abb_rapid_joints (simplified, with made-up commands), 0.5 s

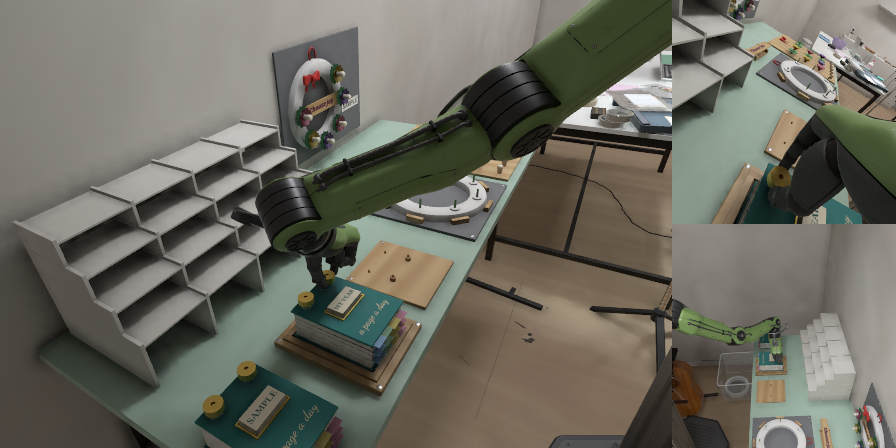R joints 29 34 42 -106 140, 371 -553 79, -3 -11 -99, -96 -26 6, 10, tips 15 29 124, 15 63 126, 7 45 63, -10 43 56. Torso joints 846. Base. Camera 719 -131 518, -56 -64 -53, -73 68 -5
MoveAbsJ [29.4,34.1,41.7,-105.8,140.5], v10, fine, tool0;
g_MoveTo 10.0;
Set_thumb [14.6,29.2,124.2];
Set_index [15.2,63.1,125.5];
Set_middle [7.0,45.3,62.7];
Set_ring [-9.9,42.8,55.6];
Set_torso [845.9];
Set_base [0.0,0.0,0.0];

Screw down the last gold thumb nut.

MoveAbsJ [18.3,36.1,59.5,-103.4,115.1], v150, fine, tool0;
g_MoveTo 13.9;
Set_thumb [14.7,25.7,124.2];
Set_index [15.1,66.1,125.5];
Set_middle [6.9,45.4,62.7];
Set_ring [-9.9,42.9,55.5];
